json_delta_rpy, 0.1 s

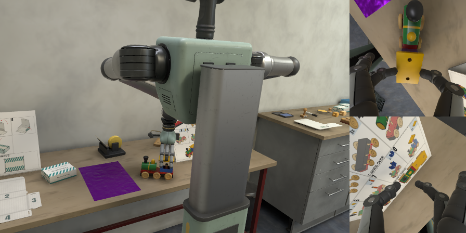R 423 -439 191, 36 -21 -91, -72 -68 -13, 31, tips 0 -25 145, 23 102 129, 0 24 147, -23 103 129. L 316 -37 104, -1 0 -100, 86 -51 -1, 44, tips 0 33 130, 23 -78 145, 0 -28 132, -23 -79 144. Base. Camera -735 571 669, 82 -50 -28, -50 -86 7

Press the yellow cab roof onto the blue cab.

{"left": {"position": {"x": 0.2, "y": 0.1, "z": -0.4}, "grip": 0.23}}
